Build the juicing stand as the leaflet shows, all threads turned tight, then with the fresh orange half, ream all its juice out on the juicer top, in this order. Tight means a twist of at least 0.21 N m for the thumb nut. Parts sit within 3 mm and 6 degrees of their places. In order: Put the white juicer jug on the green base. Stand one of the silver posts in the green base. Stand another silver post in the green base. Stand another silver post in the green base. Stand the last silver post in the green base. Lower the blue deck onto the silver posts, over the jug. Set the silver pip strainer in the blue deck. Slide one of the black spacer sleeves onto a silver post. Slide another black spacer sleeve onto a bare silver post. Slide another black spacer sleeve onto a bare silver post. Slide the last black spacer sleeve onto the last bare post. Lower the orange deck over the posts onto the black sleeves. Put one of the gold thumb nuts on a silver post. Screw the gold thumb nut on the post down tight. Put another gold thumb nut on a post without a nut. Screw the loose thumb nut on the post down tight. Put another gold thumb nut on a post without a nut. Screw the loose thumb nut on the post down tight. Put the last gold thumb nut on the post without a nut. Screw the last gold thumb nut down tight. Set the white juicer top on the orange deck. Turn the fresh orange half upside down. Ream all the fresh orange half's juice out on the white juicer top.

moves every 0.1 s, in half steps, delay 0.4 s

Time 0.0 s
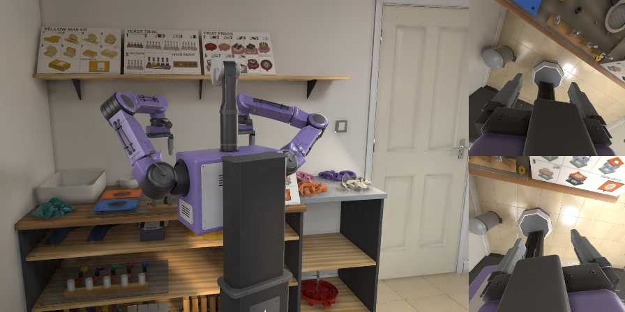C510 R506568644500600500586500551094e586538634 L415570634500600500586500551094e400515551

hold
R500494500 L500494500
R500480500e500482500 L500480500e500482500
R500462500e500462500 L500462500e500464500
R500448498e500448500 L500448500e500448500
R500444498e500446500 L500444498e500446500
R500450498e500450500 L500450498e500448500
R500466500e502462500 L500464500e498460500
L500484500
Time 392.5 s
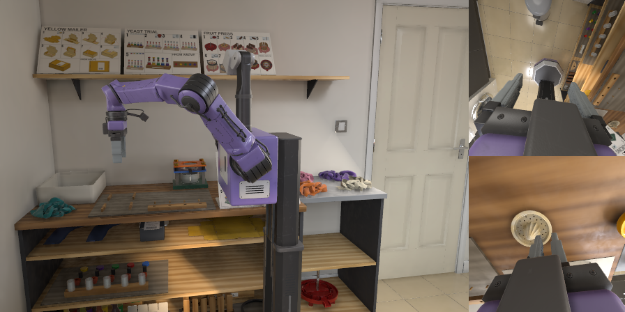C510 R516627764500600501598500518019e467529711 L401558545500600500482500598094e472503502

hold
hold
R499500502
hold
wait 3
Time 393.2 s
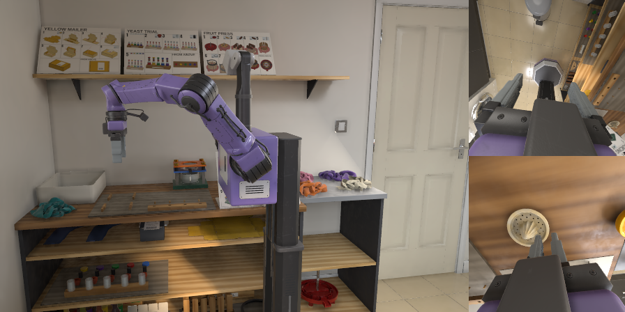C510 R517627764500600500598500518019e467529711 L400558545500600500482500598094e472503502

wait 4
R502522501
R503544503
R503562503
R502562505498500499500
R501556503e507538516
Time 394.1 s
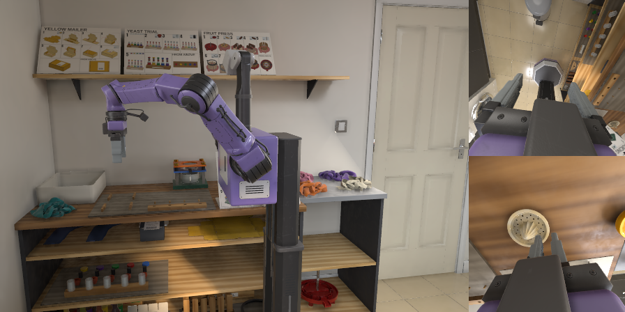C510 R517627764500600500598500518019e467530711 L400558545500600500482500598094e472503502

R500546500500500500500e499538513
R501530498
hold
hold
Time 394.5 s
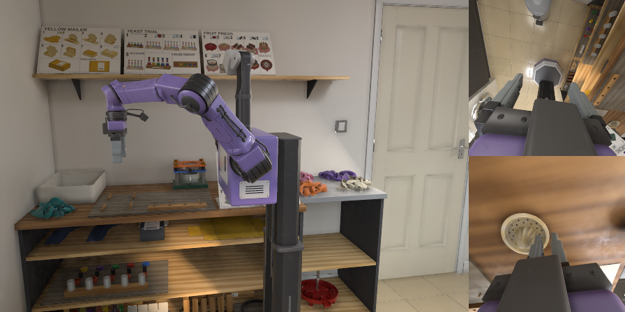C510 R517636765500600500598500518019e470534714 L400558545500600500482500598094e472503502

hold
R500498500500500500480
hold
hold
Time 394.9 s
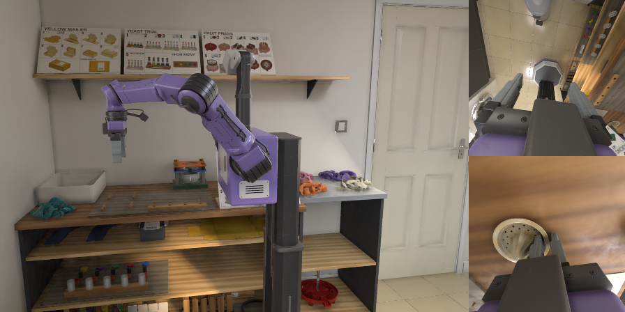C510 R517643765500600499598500518019e470539715 L400558545500600500482500598094e472503502

hold
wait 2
R500496500
R500478500
R497454501
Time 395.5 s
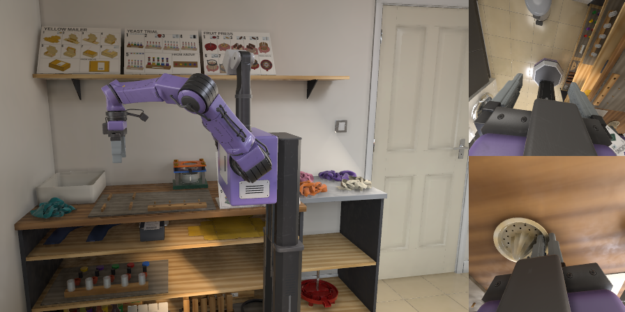C510 R517643765500600500598500518011e470539715 L400558545500600500482500598094e472503502

R490422503
R481400505
R464388509
R447390513
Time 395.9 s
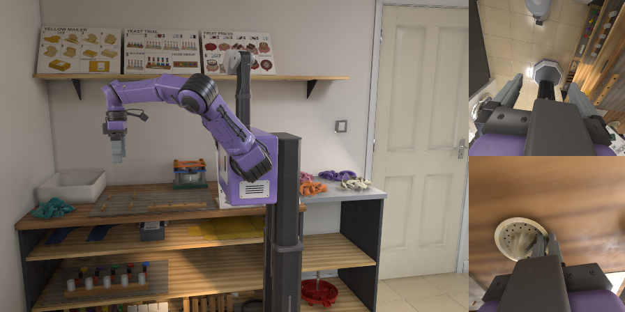C510 R517641765500600500598500518011e469539715 L400558545500600500482500598094e472503502

R432394520
R422400522
R417406524
R415410524e473472465
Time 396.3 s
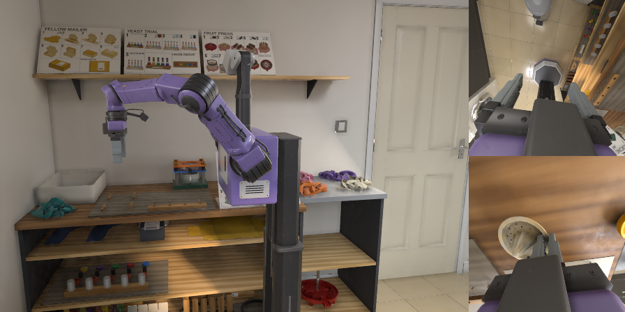C510 R513624766500600500598500518010e465531711 L400558545500600500482500598094e472503502

R407418527e473480470
R400428528
R390444531
R386458531
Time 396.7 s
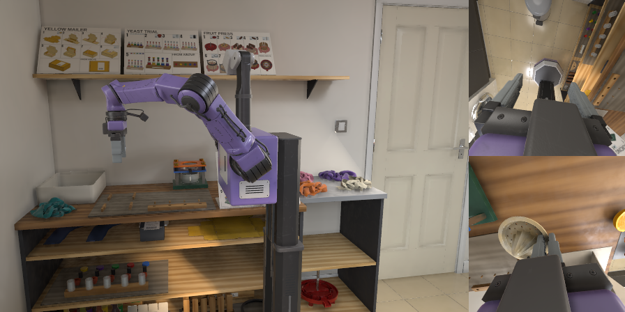C510 R499606770500600500598500518010e459522703 L400558545500600500482500598094e472503502

R381474533
R380488535
R380496535e488528513
R380502535e491536518
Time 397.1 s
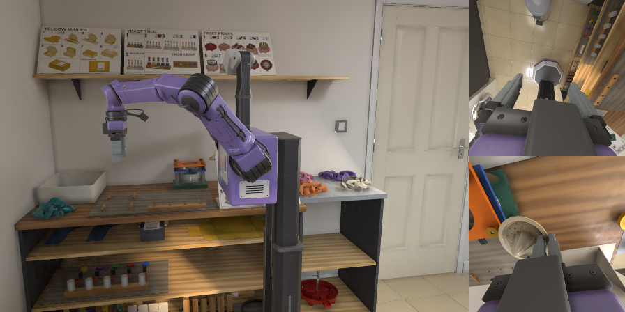C510 R484595774501600500598499518010e455519699 L400558545500600500482500598094e472503502

R383506532e493542523
R393514530
R420522521
R451528515
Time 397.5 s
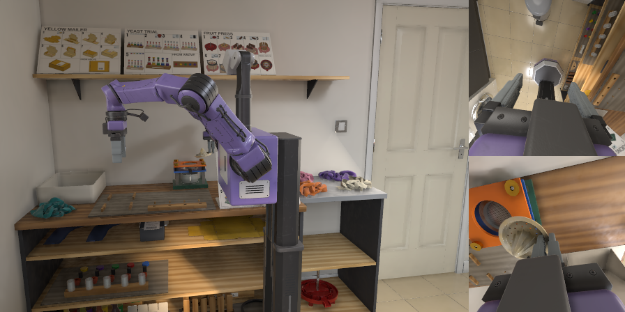C510 R463592780501600499598499518010e453521699 L400558545500600500482500598094e472503502

R477522508
hold
hold
hold
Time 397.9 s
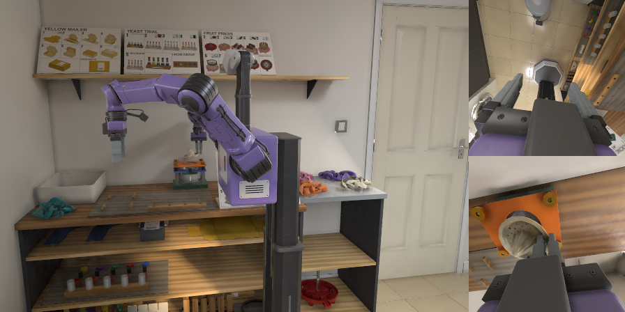C510 R443595786501600499598499518010e452529703 L400558545500600500482500598094e472503502

hold
hold
hold
hold
R501498498
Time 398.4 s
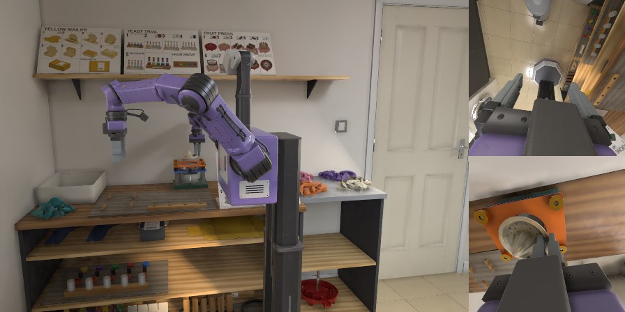C510 R441597787500600499598500518010e453532705 L400558545500600500482500598094e472503502

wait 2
R499514497
R499532497
R499542497
R500540500
R501536498
R501532498
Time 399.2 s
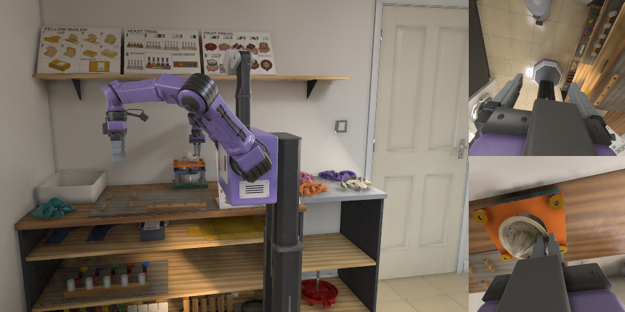C510 R441598787500600499598500518010e452532704 L400558545500600500482500598094e472503502

R501522498
hold
hold
hold
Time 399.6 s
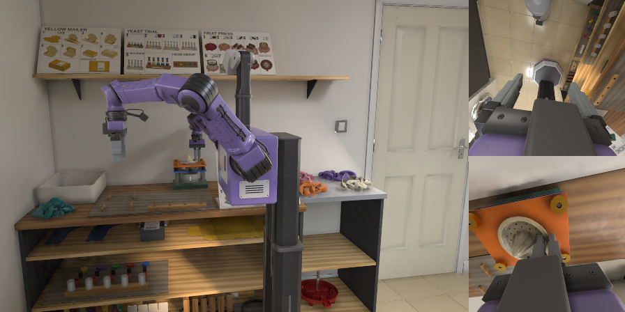C510 R441606786500600499598500518010e451534705 L400558545500600500482500598094e472503502

hold
R501502498501500498510
hold
R500500500
hold
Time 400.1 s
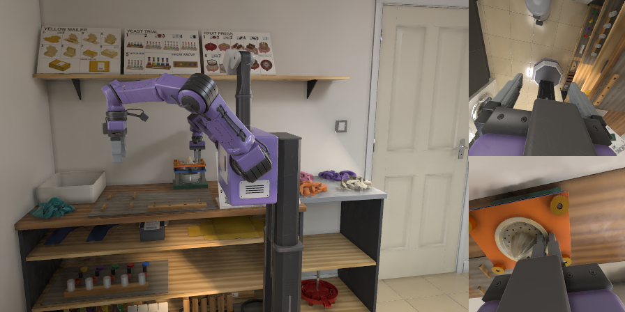C510 R441608786499600499598501518010e451535705 L400558545500600500482500598094e472503502

R500494500
R500476500
R501454498
R506432496
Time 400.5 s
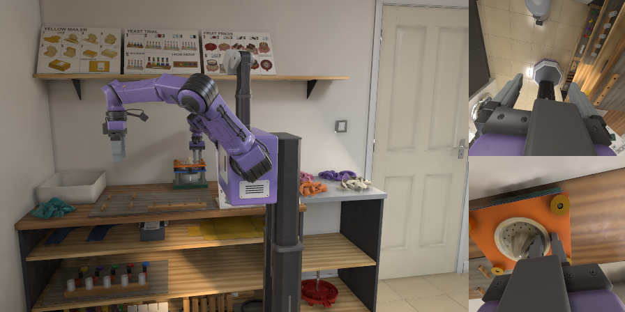C510 R441608786500600500598500518020e451535705 L400558545500600500482500598094e472503502

R515422491500496500511e503464486
R526432483500484500500e499460480
R540454477500470500521e495460474
R548478472500460500500
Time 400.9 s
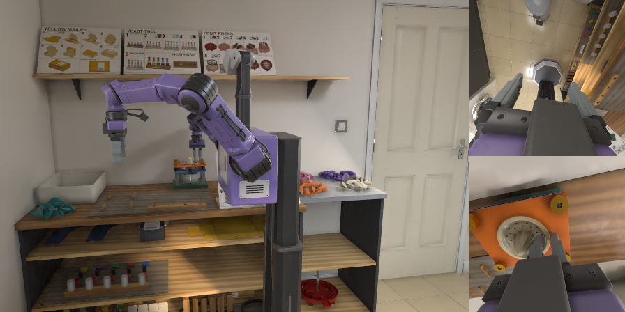C510 R441604786500600500598500518020e451534705 L400558545500600500482500598094e472503502

R554494468498456499510
R560508464498456499500
R568520461498456499511
R570532460500456500500
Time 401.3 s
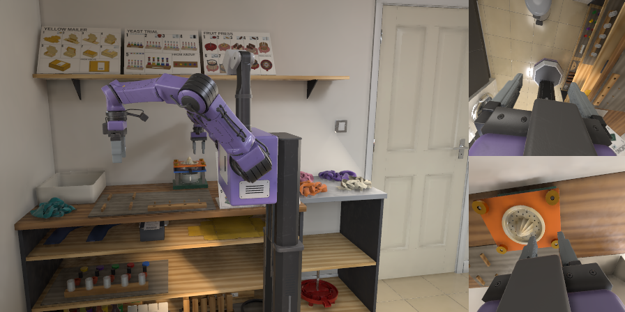C510 R444593785500600500597500524043e451527701 L400558545500600500482500598094e472503502

R569538459500456500509e492486482
R565542462501456498500
R563544463501456498500
R557544467501456498500
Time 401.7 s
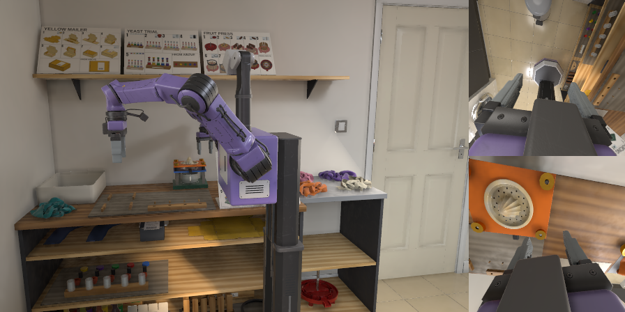C510 R455593778500600500586501551064e451520696 L400558545500600500482500598094e472503502

R554542468500456500507
R551542469498456499500
R551542469498454499500
R549542470500454500500
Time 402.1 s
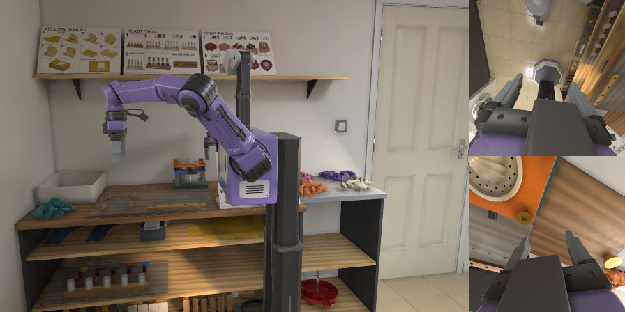C510 R465600772500600500571500570073e450518694 L400558545500600500482500598094e472503502

R551542471500454500508e510502508
R549544470500456500500
R551544471501456498506
R549544470500456500500
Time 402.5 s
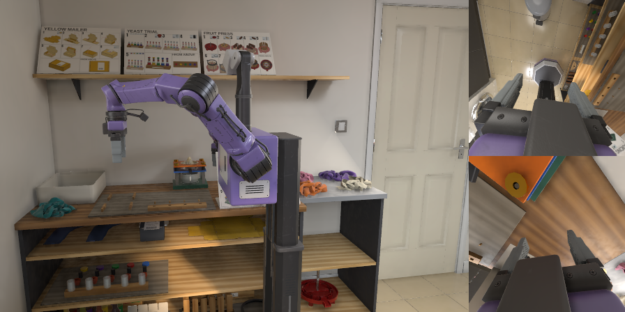C510 R476608766500600500547500588080e452517694 L400558545500600500482500598094e472503502

R549542470500456500500
R545538473500460500500
R537532478500466500500
R523520486
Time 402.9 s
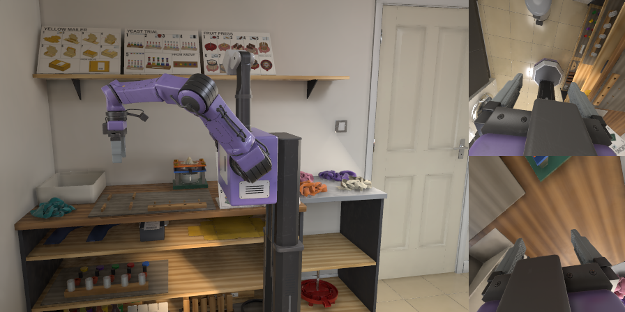C510 R484615761500600500524500597094e454517696 L400558545500600500482500598094e472503502

R509510493500490500500
hold
hold
hold
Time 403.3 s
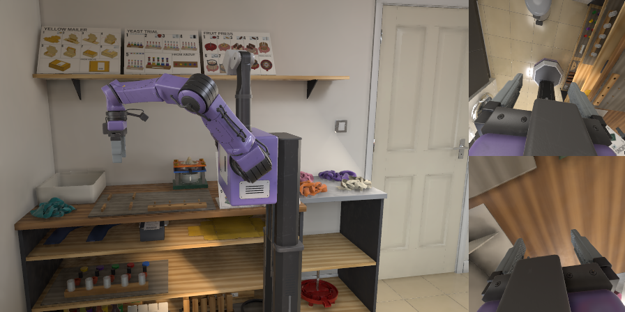C510 R492622756499600500498500600094e458517699 L400558545500600500482500598094e472503502

B497500500
B489500500
B477500500
B464500501
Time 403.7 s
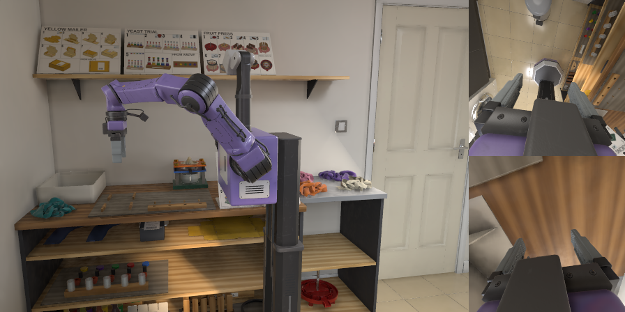C510 R494624755499600500491500600094e459517700 L400558545500600500482500598094e472503502

B453500502
B445500502
B439500502
B435500502
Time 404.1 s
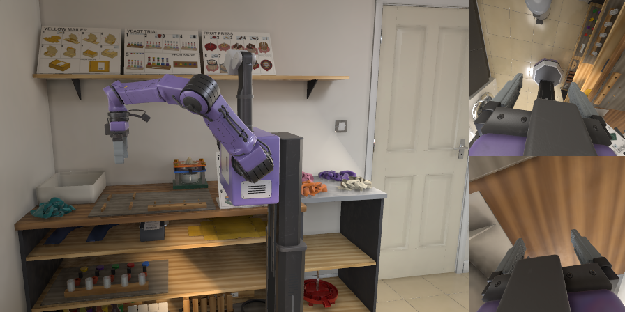C510 R498624756500600500491500600094e464517701 L403558546501600500483500598094e477503503

B434500501
B436500501
B440500501
B446500501
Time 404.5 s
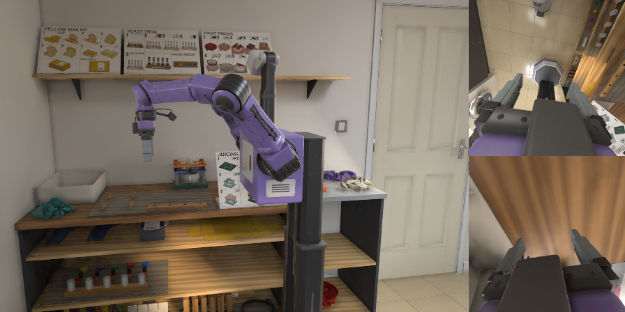C510 R521624760500600500491500600094e485517704 L427558550500600500482500598094e499503506

B455500500
R496498498 B465500500
B477500500
hold
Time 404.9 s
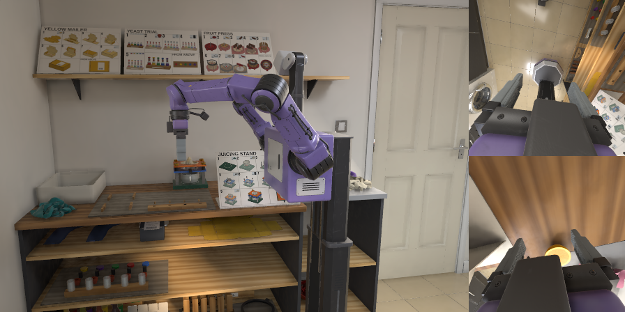C510 R544624764499600500491500600094e512517709 L451557554500600500482500598094e526503511

hold
hold
hold
hold
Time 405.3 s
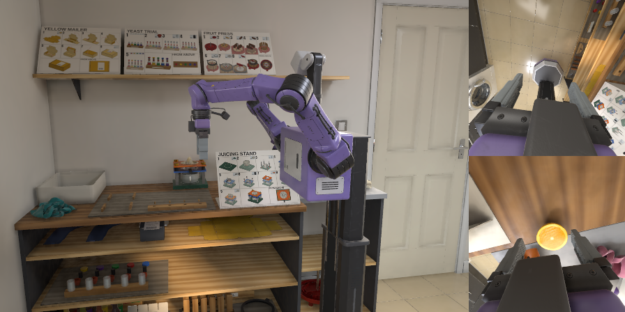C510 R562624767499600500491500600094e527517712 L469557557500600500482500598094e542503514

hold
hold
hold
hold
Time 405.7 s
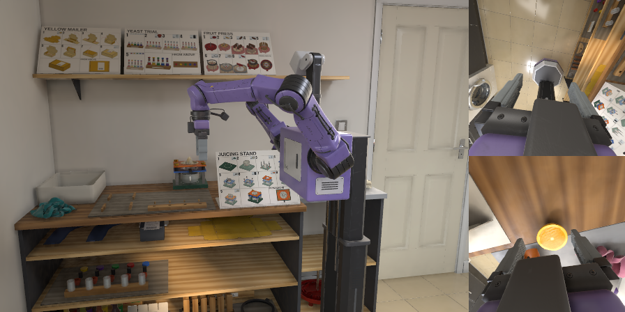C510 R562624767500600500491500600094e527517712 L469558556500600500482500598094e542503514

hold
hold
hold
hold
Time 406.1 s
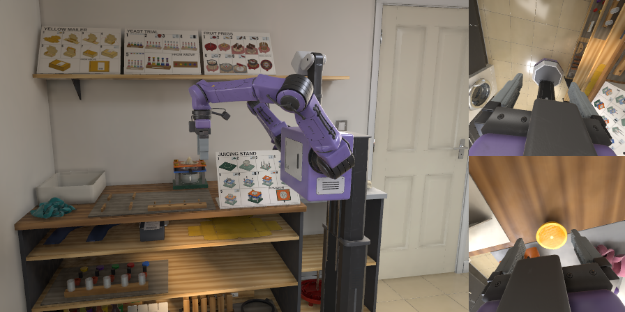C510 R563624767499600500491500600094e527517712 L470558557500600500482500598094e542503514

hold
hold
hold
hold
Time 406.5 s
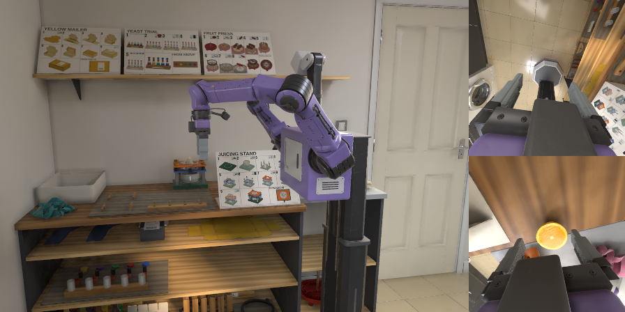C510 R563624767499600500491500600094e527517712 L470558557500600500482500598094e542503514

R513518505
R526538511
R531554515
R529560514
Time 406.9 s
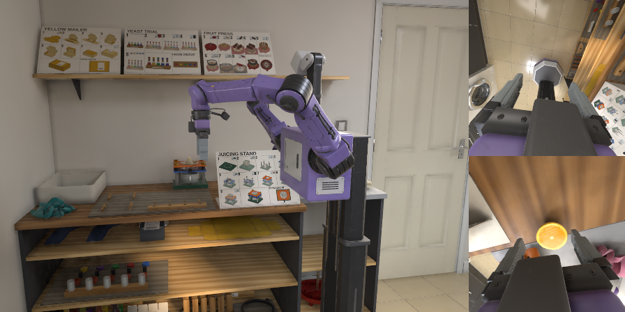C510 R562624767500600500491500600094e527517712 L469558557500600500482500598094e542503514

R520556510
R509548504
R502528501
hold
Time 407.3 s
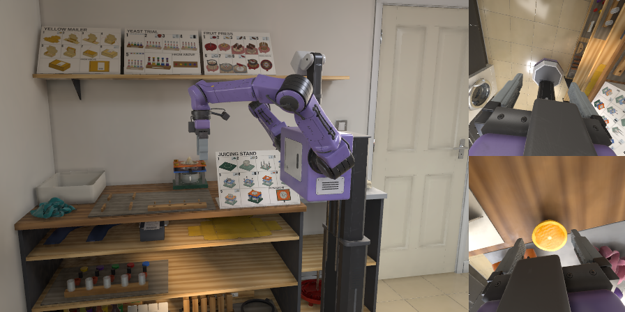C510 R566631769499600499491501600094e530521716 L469558557500600500482500598094e542503514

hold
hold
hold
R500500500500500500495
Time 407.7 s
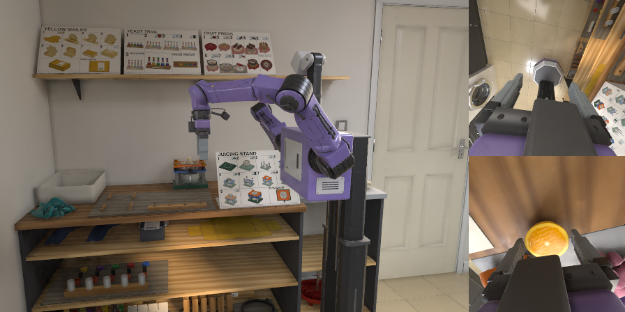C510 R568638770500600499491500600094e533526720 L469558557500600500482500598094e542503514

hold
R500500500500500500495
hold
R500500500500500500495
hold
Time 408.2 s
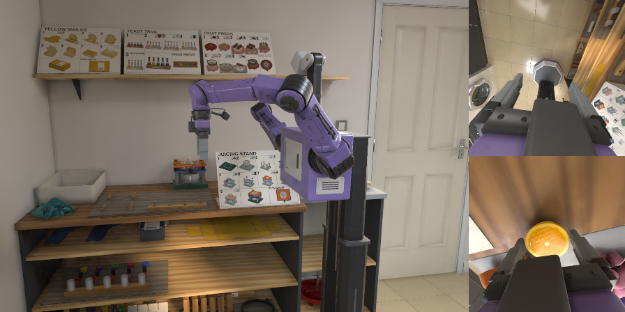C510 R568638770500600500491500600089e533526720 L470558557500600500482500598094e542503514

R500500500500500500495
hold
R500500500500500500495
R500500500500500500504
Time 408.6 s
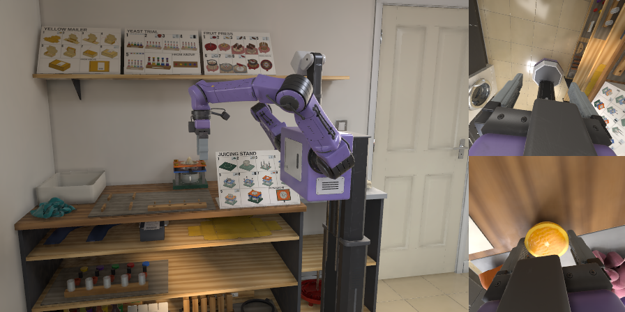C510 R568638770500600500491500600081e533526720 L470558557500600500482500598094e542503514

hold
hold
R498478499500500500504
R491456496
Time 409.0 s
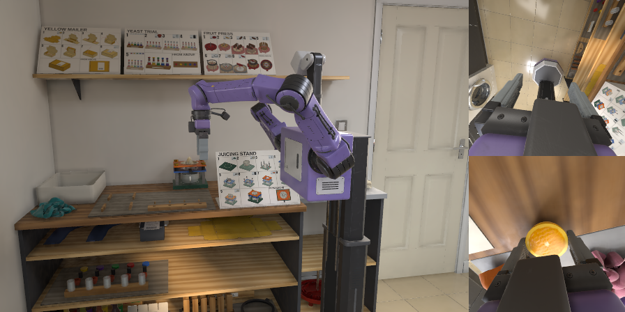C510 R568638770500600500491500600079e533526720 L470558557500600500482500598094e542503514

R467434486
R439426475e455450440
R415426465
R401430461
R395434461
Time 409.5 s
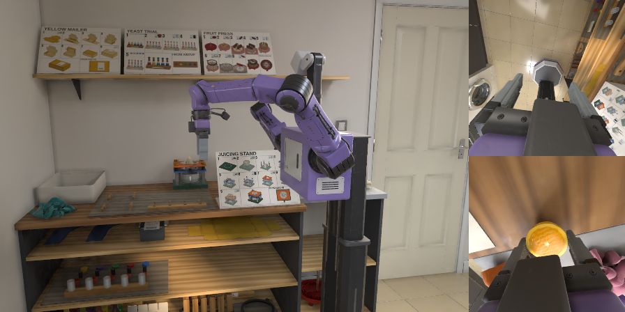C510 R568636770500600499491500600077e532524719 L470558557500600500482500598094e542503514

R395436461
R396436459500500500500e456468413
R396436459e459474412
R396436459e464478414
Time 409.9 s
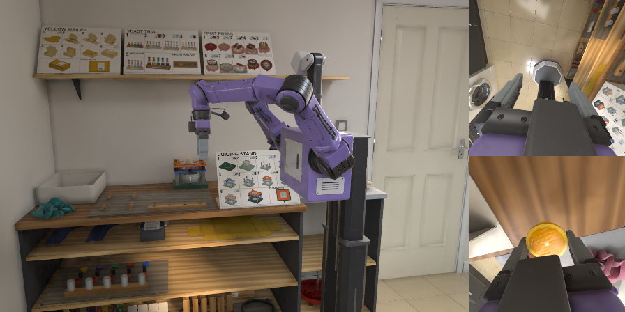C510 R555623765500600500491500600077e524515707 L469558557500600500482500598094e542503514

R396436459e475480418
R399438463e481484425
R406442466e487488432
R423452471e491492449
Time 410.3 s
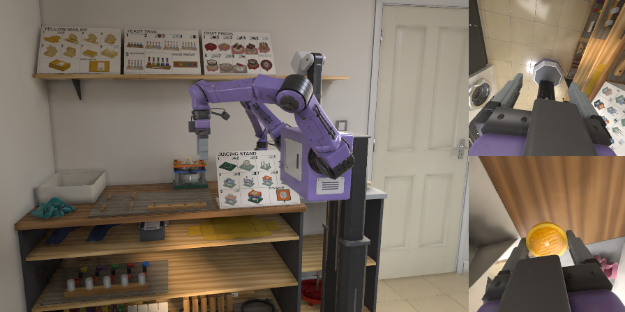C510 R536612758500600501491499600077e516509692 L470558557500600500482500598094e542503514

R444464479
R468480489
R486492497
hold
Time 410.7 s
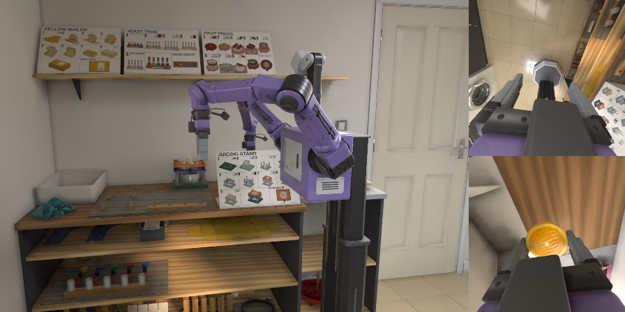C510 R518601751500600500491500600077e512506678 L469558557500600500482500598094e542503514

hold
hold
hold
B506500500
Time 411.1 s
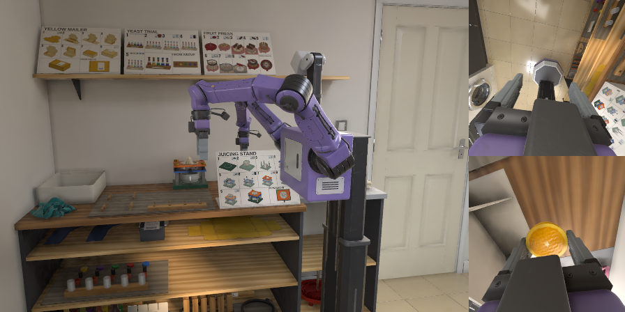C510 R511596748500600500491500600077e511505673 L469558557500600500482500598094e542503514

B515500500
B526500500
B537500500
B547500500
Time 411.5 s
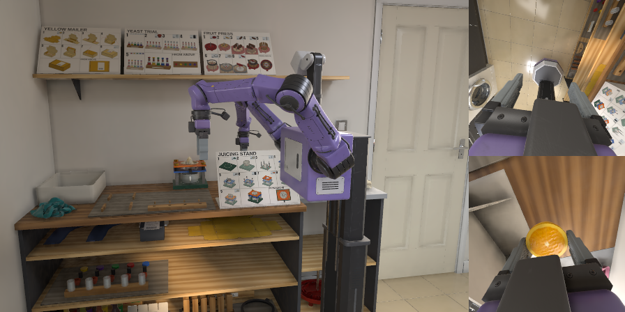C510 R511596748500600500491500600077e511505673 L469558557500600500482500598094e542503514

B554500500
B560500500
B565500500
B568500501
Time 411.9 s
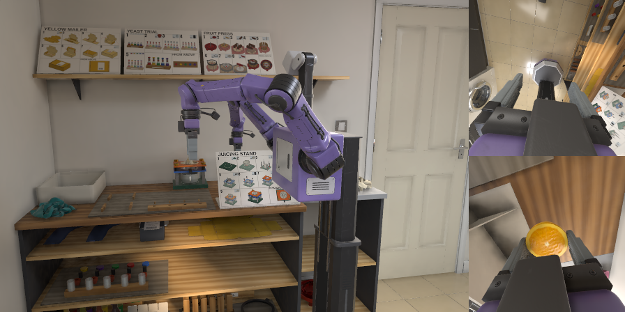C510 R502596747499600500491500600077e501505671 L461557555499600500482500598094e532503512

B568500501
B567500501
B565500500
B560500500
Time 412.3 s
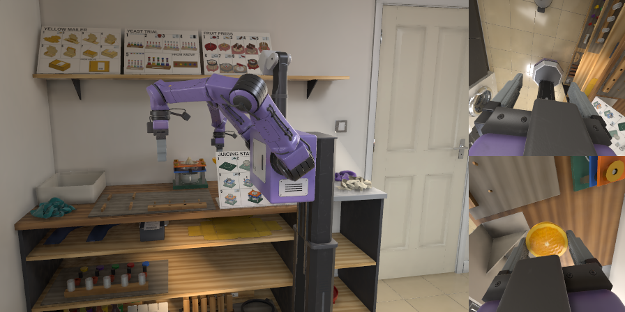C510 R477596742500600500491500600077e477505666 L435557550500600500482500598094e507503508

B553500500
B545500501
B536500501
B525500500
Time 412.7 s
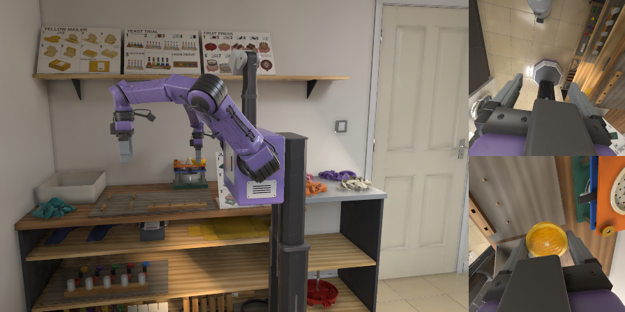C510 R444596736500600500491500600077e449505661 L403558544500600500482500598094e479503502

B514500500
hold
hold
hold
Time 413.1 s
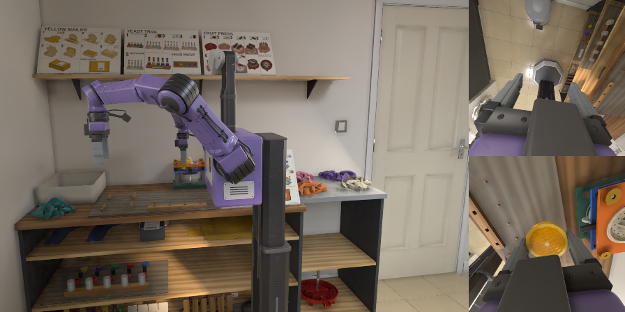C510 R426597733500600500490500600077e429505657 L386558541500600500482500598094e460503499

hold
hold
R496480498 L498512516509492493500
R492462494 L503520534519484486500
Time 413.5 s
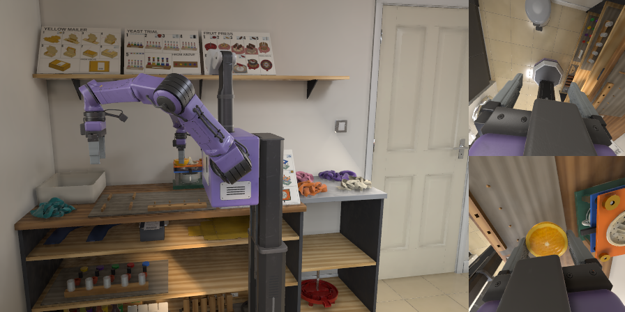C510 R425596732500600500490500600077e425505657 L384558541500600500482500598094e457503498

R468460478 L506528548526478480500
R439474459e493500456 L504530552529476477500
R413494444e483510447 L500532552531474478500
R400508439e480516450 L497532553532474476500
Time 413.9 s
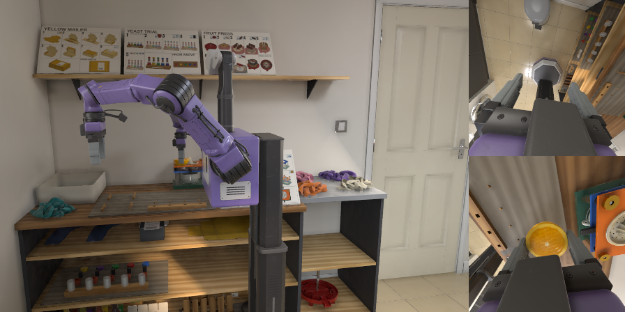C510 R425595732500600500490500600077e426505656 L384559542502600503479498598094e456503498

R399516436e480516455 L497530553531476478500
R401518437e483518458 L501528555531476478500
R408518440e483518463 L503528555531474478500
R415516445e485520470 L502528553531474478500
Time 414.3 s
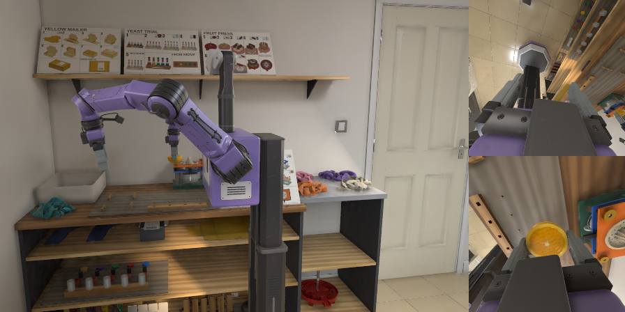C510 R416591727500600500491500600077e425504649 L385563550512598518466487593094e451506499

R430510455 L500526552531474478500
R448508468 L498528551531476478500
R471504481 L499526554531476478500
L499526554531476478500
